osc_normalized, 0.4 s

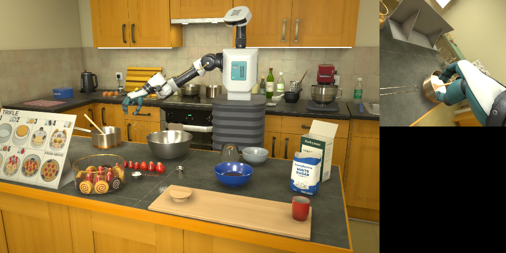R 413 -534 191, 9 -28 -96, 58 -77 27, 30, tips 15 24 124, 23 70 126, 6 70 125, -10 40 66, -21 39 60. Base. Camera 1991 178 557, -94 -23 -25, -24 97 -1

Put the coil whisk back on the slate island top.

[0.076, 0.476, 0.039, -0.409, 0.094, 0.684, 0.38, 0.000, 0.000, 0.000, 0.000, 0.000, 0.000, 0.000, 0.000, 0.000, 0.000, 0.000, 0.000, 0.000, 0.000, 0.000, 0.000, 0.000, 0.000]
